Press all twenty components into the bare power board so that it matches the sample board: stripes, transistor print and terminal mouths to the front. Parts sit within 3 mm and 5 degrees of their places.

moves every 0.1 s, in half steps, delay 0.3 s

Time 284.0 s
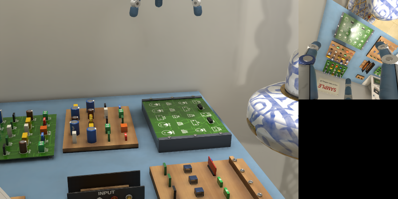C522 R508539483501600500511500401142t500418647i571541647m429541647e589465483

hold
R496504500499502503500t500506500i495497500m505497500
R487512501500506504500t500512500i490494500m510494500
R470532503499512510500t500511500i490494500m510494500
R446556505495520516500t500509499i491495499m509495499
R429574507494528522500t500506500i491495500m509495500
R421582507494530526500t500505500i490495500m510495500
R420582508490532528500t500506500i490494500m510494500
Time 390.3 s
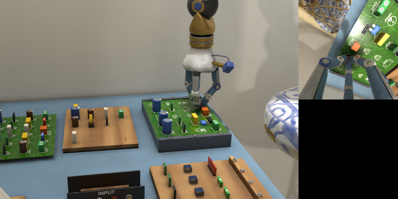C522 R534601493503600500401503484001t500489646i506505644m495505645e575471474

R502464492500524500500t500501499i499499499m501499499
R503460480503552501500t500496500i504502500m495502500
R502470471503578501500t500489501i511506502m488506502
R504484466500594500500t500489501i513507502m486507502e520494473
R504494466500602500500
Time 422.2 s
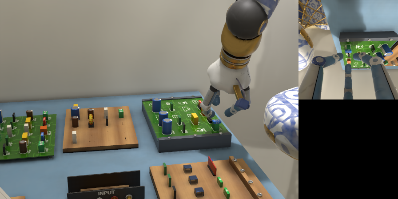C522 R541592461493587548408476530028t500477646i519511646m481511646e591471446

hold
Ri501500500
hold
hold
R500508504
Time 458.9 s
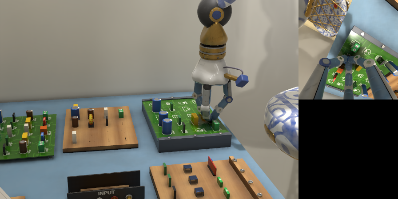C522 R538601472503600503401504484001t500489646i506505644m495505644e580470468

R498478501t500498500i502501500m498500500
R492458502500498500500t500501499i499499499m501499499
R469452501500494500500t500496500i504502500m496502500
R438458500500488500500i506503501m494503501
R407474501498484501500i507503502m493503502
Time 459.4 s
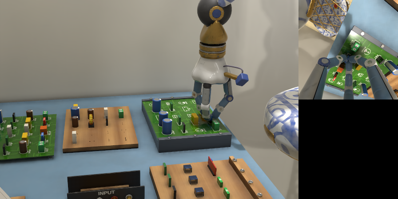C522 R537599472503600503401504484006t500486646i508506645m493506645e581469468

R387490503498480501500m495502502
R378500503498478501500t500499500i503501501m496501501
R377502501498478501500
R378500503499478503500e422548495
R378500503497478504500e423554497
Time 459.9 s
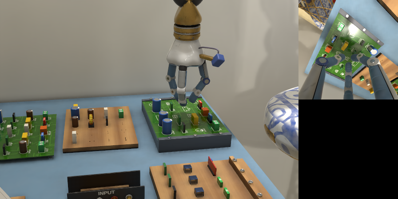C522 R519591473503600503404503473018t500482646i514509646m486509646e576471468

R377502501497478504500
R377502501497478504500
R377504504497476504500
R381510504497478504500
R396526502500482504500
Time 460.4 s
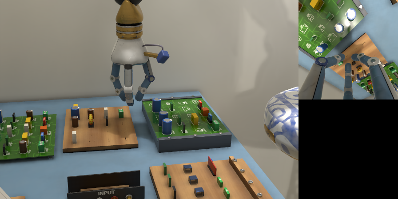C522 R487591474502600501411503454021t500482646i515509646m484509646e555485468

R416536501500484504500
R448532501
R478520501499496503500
R493508499
hold
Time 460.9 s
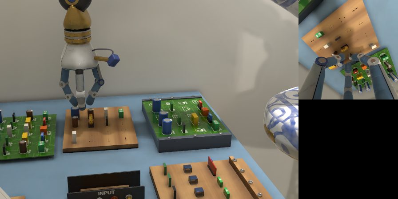C522 R459595474501600501421501439021t500482646i515509646m484509646e536509471

R498502501
hold
hold
hold
hold
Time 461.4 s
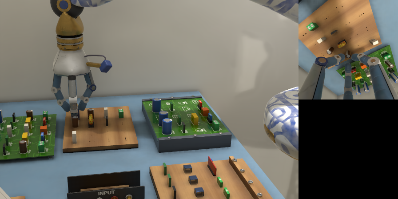C522 R455598474500600500422500437021t500482646i515509646m484509646e534514472

R500506500
R500512500
R502518499
R502522499
R500522500
R500518500t500502500i499499500m502499500
R500510500t500504500i497498500m504498500
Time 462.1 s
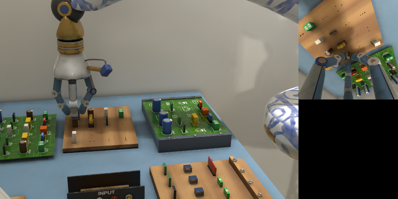C522 R455601474500600500422500437021t500482646i515509646m484509646e533514472

R500506500t500504500
Rt500504500i496498500m504498500
Rt500501500i500499500m501500500
Rt500505497i493496496m508495495
Rt500511494i485491491m516491490
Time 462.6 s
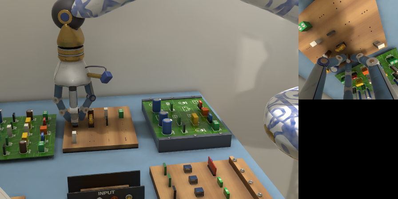C522 R455605474500600500422500437014t500485646i513508646m487508647e533516472

Rt500515491i481489487m520488487
Rt500512494i485492491m515491491
hold
hold
R502476499
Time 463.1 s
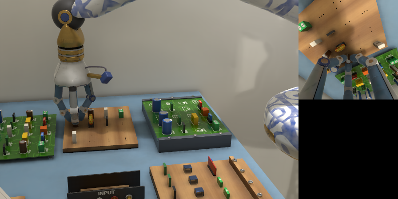C522 R455605474500600500422500437010t500487645i512506645m489507646e533516472

R510450497
R537428493
R569424489
R602442482500498500500i484491490m516491490
R624470480t500514492i482490488m518490488
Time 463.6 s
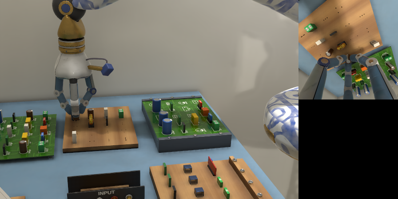C522 R456600474500600500422500437010t500487645i512507645m489506646e534513472

R633488477t500516491i480489486m520488486
R635496476t500517491i479488486m521488486
R636500478
R634502479500498496500t500516491i479489486
R634508479
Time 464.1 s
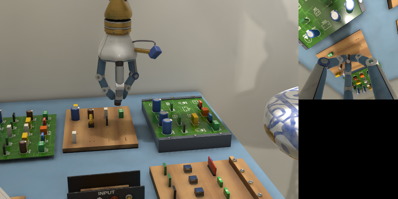C522 R486588469498600500423499437010t500487645i511506645m489506645e555485469

R632518478
R615534480
R592546484499498498500
R554538491
R525522495
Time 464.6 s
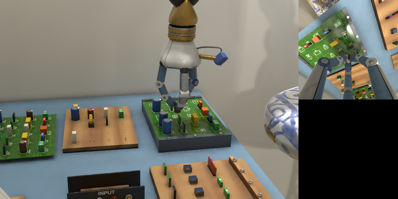C522 R521590463499600500423499436010t500488645i511507645m489506645e577471468

Rt500514492i482490488m519490488
R502504499t500511494i486492491m515492491
hold
hold
Ri485492491
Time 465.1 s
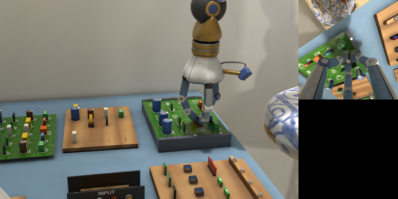C522 R531597461500600500424500436010t500488645i511507645m489506645e580470468

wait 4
R500500500500498500500
R501500502500496500500
R501502502501496502500
R500502500
R500504500500498500500
R500508500
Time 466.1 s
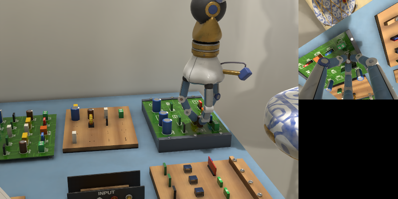C522 R531597461500600500425500434010t500487645i512507645m489507645e580470468

R500510500
R500510500t500512494i484492491m516491491
Rt500513493i482490489m518490489
Rt500515492i480489487m520489487
Rt500516491i479488486m522488485
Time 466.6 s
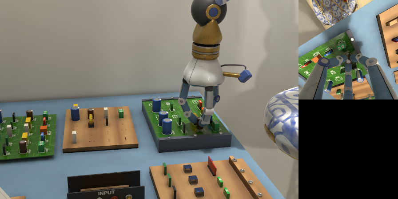C522 R531599461499600500426499433010t500488645i512507645m489507645e579470467

hold
hold
R500508500
R500512500
R500514500
R500514500
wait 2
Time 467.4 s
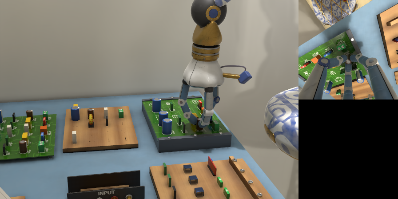C522 R531599461499600500425499433010t500488645i511507645m489506645e578470467

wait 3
R500506500t500508496i489494494m511494494
R501504502t500501500i499500500m501500500
R501502502t500499500i501500500m499500500
R500496500t500498500i501500500m499500500
R500480500i501500500m499500500
R497462499500504500500t500501499i499499499m501499499
R481456499500518500500
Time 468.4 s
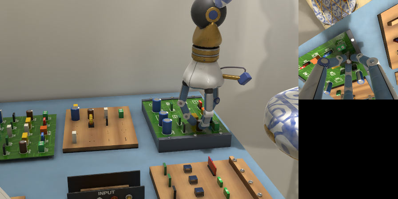C522 R531600461499600500425499433013t500486645i513508646m487508646e578471467

R459462495500534500500t500499500i499500500m499500500
R427478492497560499500t500497501i501501501m498501501
R404492487497582499500
R390500487499592498500t500498501
R389500486500594500500i501501501m499501501e428544457
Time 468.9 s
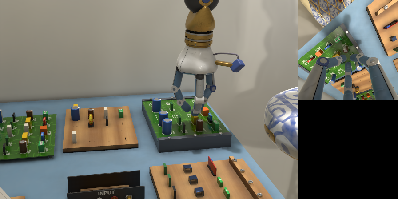C522 R525591460499600500415499448014t500486645i513507645m487507645e582469468

R388500487499596503500t500499501e432550455
R388500487499596503500
R389502488498596501500
R389502488498596501500
R388506487499596503500
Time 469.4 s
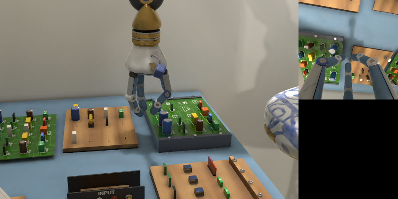C522 R496591457500600500405500530018t500483646i515509647m485508647e564479459

R392512486501592502500
R405526489501580502500
R422536491499564503500
R454532496499540503500
R479520500499518503500
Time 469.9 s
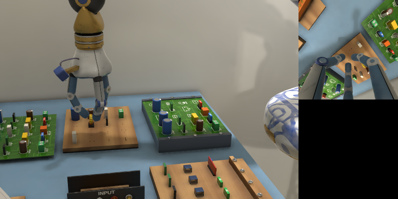C522 R467592454501600500460500592019t500483647i515509647m485509647e545500451

R493508499
R498504501499502503500
hold
hold
R498500501
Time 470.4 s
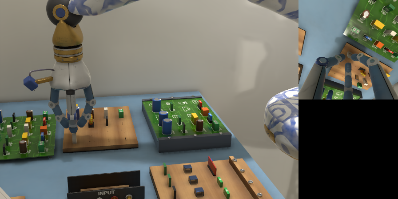C522 R458598452501600500484500599019t500483647i515509647m485509647e537514451

hold
R500500500
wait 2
R500506500
R500514500
R500522500
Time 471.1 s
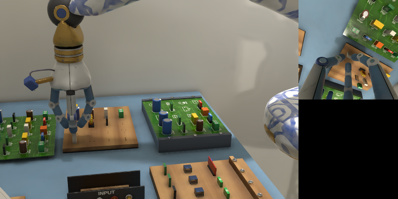C522 R458598453500600500485500599019t500483647i515509647m485509647e537514451

R500522500t500503500i498498500m503498500
R500516500t500505500i496497500m505497500
R500510500t500505500i495497500m505497500
R500506500t500501499i499499499m502499499
Rt500505497i493496496m507496496
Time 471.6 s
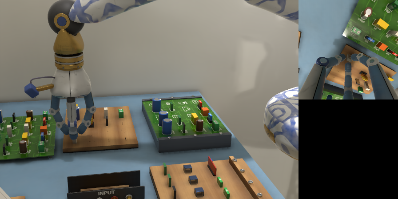C522 R458603453500600500485500599016t500484647i514508647m486508647e536516451

Rt500511494i486492491m515492490
Rt500516491i479488485m522488485
Rt500515491i478489484m523488484
Rt500514492i478489485
Rm522489485
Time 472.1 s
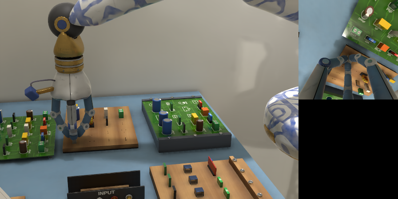C522 R458604453500600500485500599005t500491644i510505645m490505645e536516451

hold
Ri478490485
hold
R500494500
R501476502
R504454503
R519440510
R540438519
R569458530502498499500
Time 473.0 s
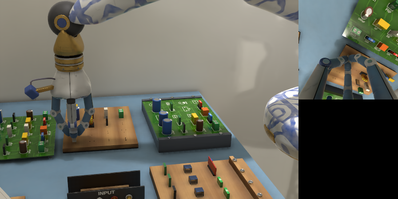C522 R458602453500600500485500599004t500492644i510504645m491504645e536515451

R595482539
R607496546502498499500
R611500548504498498500
R611500548
R611500548504500498500
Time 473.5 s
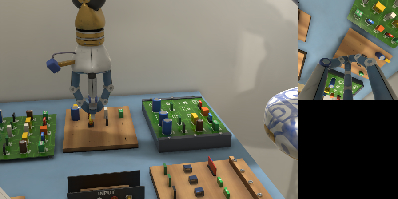C522 R472590459499600500484499599003t500492644i510504645m491504645e547497451

R609502549
R606508547504498498500i477491485m523490484
R593522540504498498500
R576532534
R546528521
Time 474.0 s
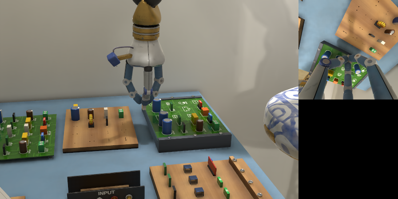C522 R501590471499600502484498599003t500492644i510504645m491504645e566479456

R519518510
R505508502
hold
R500500500
hold
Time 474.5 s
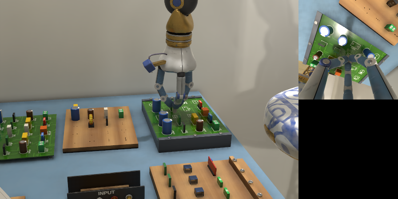C522 R517596478499600503483496598003t500492644i510505645m491504645e572475460

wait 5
R501500502497500499500
R502502504495498498500
R500502504
R501502502496500500500t500512493i477491485m523491484
R500504500
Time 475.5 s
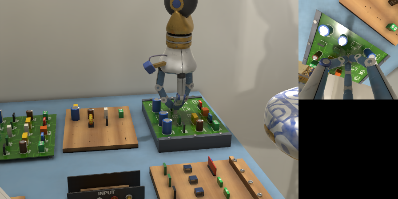C522 R517597479500600503483497598003t500492644i510505645m491504645e571475460

R501508502
R500510500
R500510500
R500508500
hold
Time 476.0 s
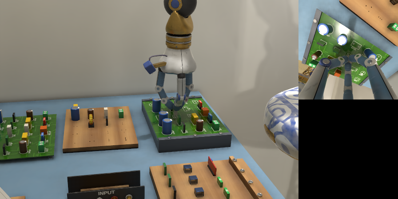C522 R517598479500600500482500598003t500492644i510505645m491505645e570475461

hold
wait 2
R500508500
R500512500i476492485
R500514500
R500514500
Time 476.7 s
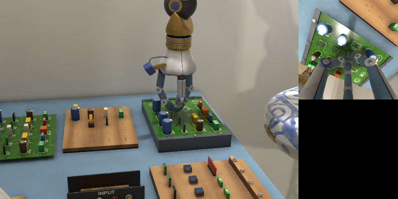C522 R517599479500600500482500598003t500492644i510505645m491504645e569475461

R500510500
Rm523492485
hold
hold
hold
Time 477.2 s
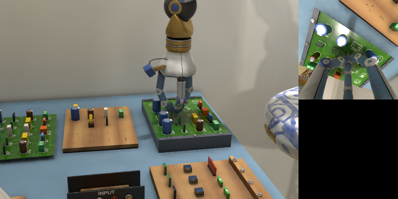C522 R517600479500600500482500598003t500492644i510505645m491504645e569476461

R500508500t500506497i487496493m513496493
R500504500t500501500i499500500m501500500
Rt500499500i501500500m499500500
R500498500t500498500i501501500m499501500
R501482502t500498500i501501500m499501500
R496464502500502500500
R478460505500516500500m500501499e508496489
R451470511500534500500t500497501i502501500m498502500
R411484517500560500500t500495502i502502501m497502501
R381494524500580500500i502502501
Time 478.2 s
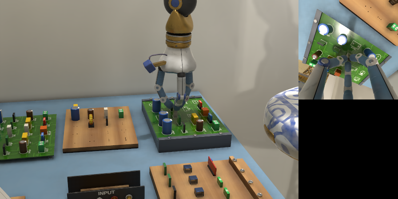C522 R517596479500600500483500599009t500489644i512506645m488506645e571474461

R368502529499590498500t500497501i502502501m498501501
R370508529500592500500
R384520525499582503500t500498500
R408532519499564503500
R443528513499538503500
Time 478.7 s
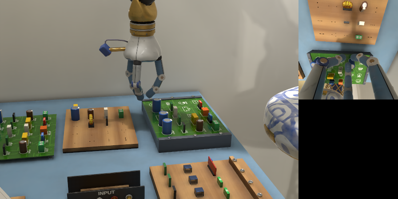C522 R493592484501600500539499592016t500484646i514508646m486508646e556486456

R474518507500518504500
hold
R498502501
R500502500500500500500
hold
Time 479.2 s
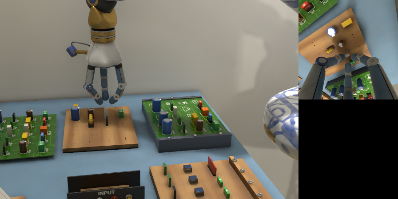C522 R473597488501600500577499564018t500482646i515509646m485508646e541504457

R500500500
hold
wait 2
R500508500
R500516500
R500522500
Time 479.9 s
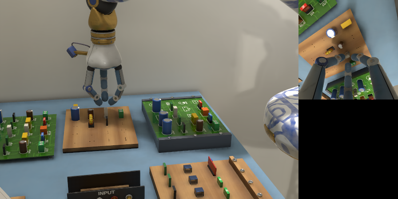C522 R473598489500600500578500563018t500482646i515509646m485508646e541504457

R500522500t500502500i498499500m502499500
R500518500t500504500i496498500m504498500
R500512500t500504500
R500506500t500504500i496498500m504498500
Rt500504500i497498500m503498500
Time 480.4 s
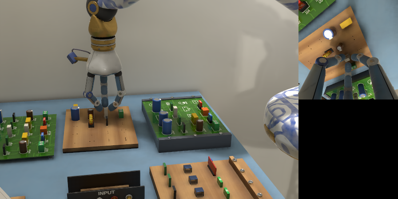C522 R473602489500600500578500563017t500483646i514508647m486508646e540506457

Rt500505498i492495496m508495496
Rt500511493i485491489m516490489
Rt500514492i483490488m519489487
Rt500511494i488494492m514491490
hold
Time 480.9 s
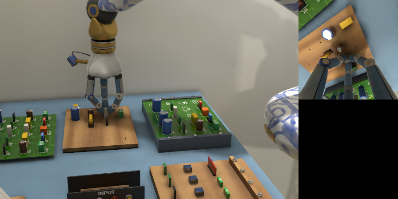C522 R473604489500600500578500563007t500488646i509505646m490506646e539506457

Rm514490490
hold
hold
R503476501
R509450500
R535430497
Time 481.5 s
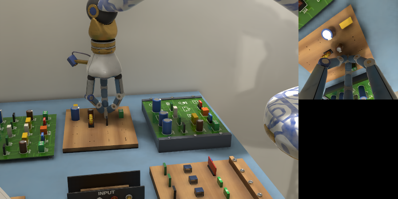C522 R473604489500600500578500563005t500488645i508504645m491506645e539506457

R565426494
R595444491497498499500t500512493i488494492m515489489
R614472487496498497500t500514492i485493490m517488487
R623490487496498497500t500515491i483492489m519486486
R626498488498498496500t500516490i483491488m520486484
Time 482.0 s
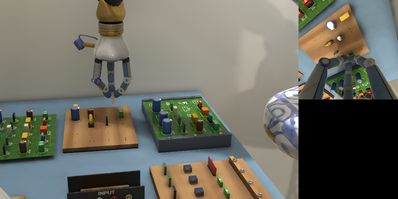C522 R477593488500600500578500563005t500488645i508504645m491506645e547495456

R626508488498498496500
R619520487498498496500
R594534489498498496500
R569544492
R537536496t500513493i486493491m517486487
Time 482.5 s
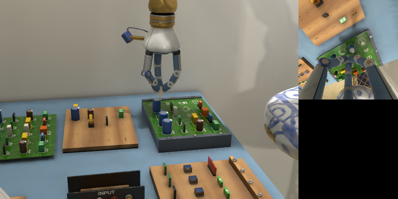C522 R511588485499600497577502564004t500489645i507504644m491506645e569477455

R515522498499500498500t500511494i489495493m514488489
Rt500510494i490495494m513488490
R500504500
Rt500511494
R500500500
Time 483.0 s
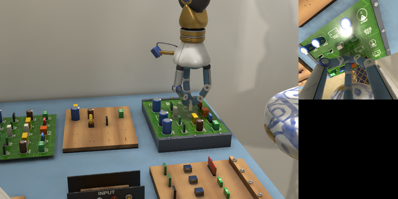C522 R526596483500600496576502565004t500489645i507504644m491506645e574474457

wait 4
Ri490496495
hold
hold
hold
R502502499
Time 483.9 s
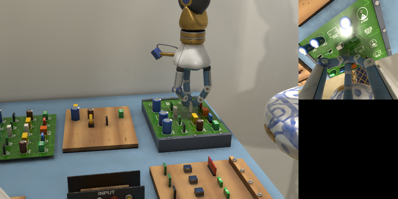C522 R526596483501600496576502565005t500488645i507504644m490505645e574474457

R502502499502502499500
R500504500
R500506500
R500508500
R500508500
R500508500t499513494i490495494m514487489
